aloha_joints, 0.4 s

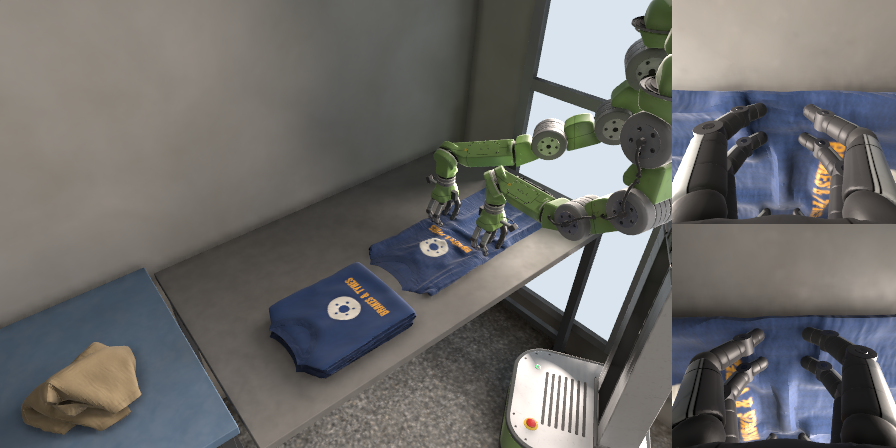R joints 0 14 38 26 152 92 -85, 566 -196 18, 0 0 -100, -53 -85 0, 40, tips 18 -28 147, 18 27 146, -18 27 146, -18 -27 146. L joints -43 -3 40 48 32 -103 -48, 394 -89 19, 0 0 -100, 53 85 0, 39, tips 18 28 147, 18 -27 147, -18 -27 147, -18 26 147. Torso joints 825. Base. Camera 304 1253 1106, 34 -72 -60, -92 -38 -6
[-0.742, -0.053, 0.699, 0.844, 0.557, -1.790, -0.832, 0.31, 0.018, 0.028, 0.147, 0.018, -0.027, 0.147, -0.018, -0.027, 0.147, -0.018, 0.026, 0.147, -0.003, 0.239, 0.659, 0.455, 2.661, 1.612, -1.486, 0.32, 0.018, -0.028, 0.147, 0.018, 0.027, 0.146, -0.018, 0.027, 0.146, -0.018, -0.027, 0.146, 0.825, 0.000, 0.000, 0.000]

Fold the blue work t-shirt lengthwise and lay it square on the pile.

[-0.742, -0.051, 0.695, 0.841, 0.555, -1.787, -0.834, 0.00, 0.018, 0.007, 0.140, 0.018, 0.003, 0.135, -0.018, 0.003, 0.135, -0.018, -0.004, 0.135, -0.003, 0.240, 0.655, 0.453, 2.662, 1.608, -1.485, 0.00, 0.018, -0.007, 0.140, 0.018, -0.001, 0.136, -0.018, -0.002, 0.136, -0.018, 0.002, 0.136, 0.825, 0.000, 0.000, 0.000]
